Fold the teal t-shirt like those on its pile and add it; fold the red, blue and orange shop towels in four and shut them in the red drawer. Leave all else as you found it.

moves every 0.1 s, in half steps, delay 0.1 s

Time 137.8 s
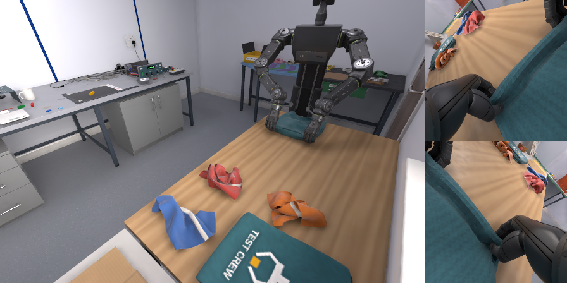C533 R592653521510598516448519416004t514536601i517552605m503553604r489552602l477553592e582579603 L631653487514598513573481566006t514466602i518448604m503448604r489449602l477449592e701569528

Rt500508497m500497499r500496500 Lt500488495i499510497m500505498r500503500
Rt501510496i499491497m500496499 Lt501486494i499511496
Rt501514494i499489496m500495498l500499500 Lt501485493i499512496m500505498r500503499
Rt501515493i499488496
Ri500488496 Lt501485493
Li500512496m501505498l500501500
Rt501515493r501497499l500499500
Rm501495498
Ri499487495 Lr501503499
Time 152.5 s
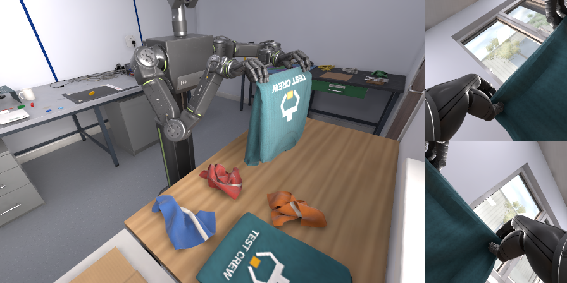C533 R540548407550556434544418464002t516537602i517552605m504551604r489548603l476548592e463600429 L583548437549556433478582553003t515466602i518450605m503451604r489453603l477453592e580547552

B502495502
B504494500
B510487500
B517477500
B524467500
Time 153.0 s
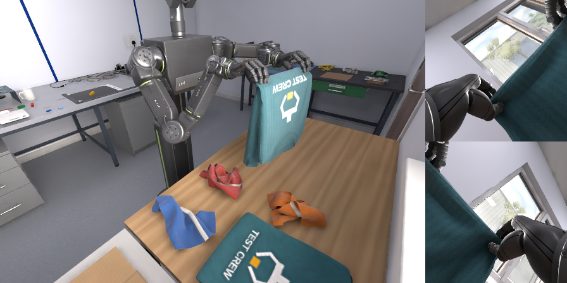C533 R540547403550556433544418465002t516537602i517552605m504551604r489548603l476548592e461600419 L582547433550555433478582552003t515466602i518450605m503451604r489453603l477453592e578547543

B531459500
B535453500
B537450500
B538449501
B537451501
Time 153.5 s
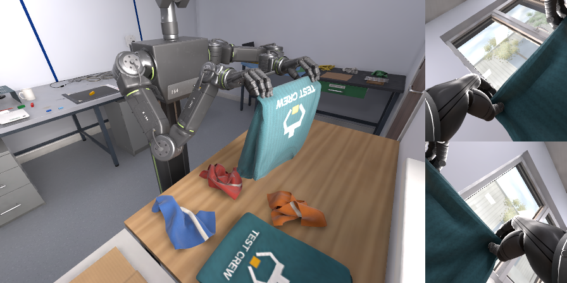C533 R536548374550556434544418464002t516537602i517552605m504551604r489548603l476548592e458600395 L578548405550556434478582553003t515466602i518450605m503451604r489453603l477453592e574547519

B534454500
B530460500
B525467500
B518476500
B510487500
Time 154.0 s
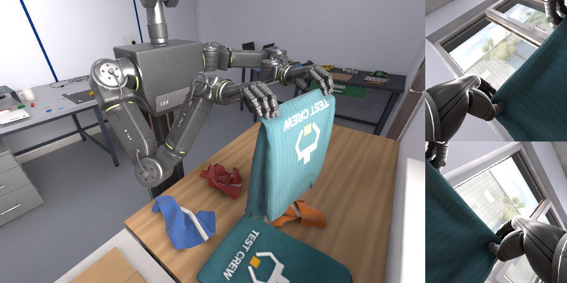C533 R532548345550556434544418464002t516537602i517552605m504551604r489548603l476548592e454600367 L574548376550556434478582553003t515466602i518450605m503451604r489453603l477453592e570547491

hold
hold
hold
hold
hold
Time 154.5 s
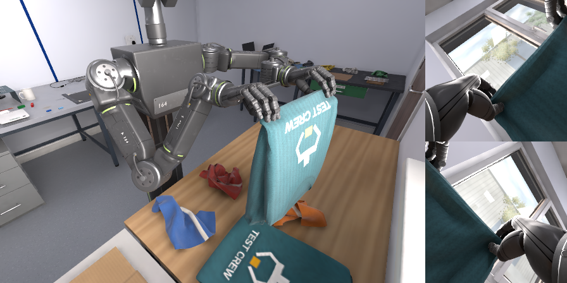C533 R531547343550556434544418464002t516537602i517552605m504551604r489548603l476548592e454600363 L573547374550556434478582552003t515466602i518450605m503451604r489453603l477453592e570547487

hold
hold
hold
hold
hold
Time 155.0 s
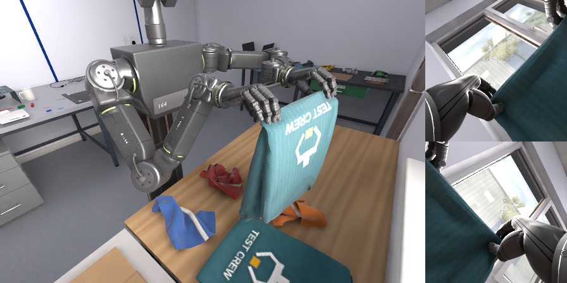C533 R531548342550556434544418464002t516537602i517552605m504551604r489548603l476548592e454600363 L573548373550556434478582553003t515466602i518450605m503451604r489453603l477453592e570547487

hold
hold
hold
hold
hold
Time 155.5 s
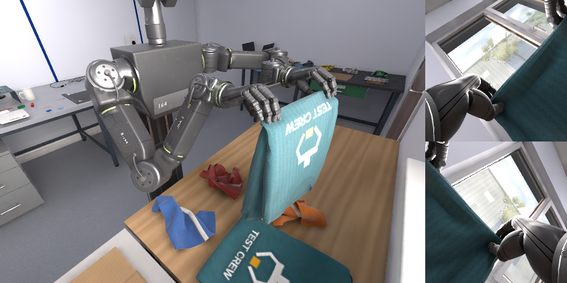C533 R532548342550556434544418464002t516537602i517552605m504551604r489548603l476548592e454600363 L573548373550556434478582553003t515466602i518450605m503451604r489453603l477453592e570547487

hold
hold
hold
hold
hold
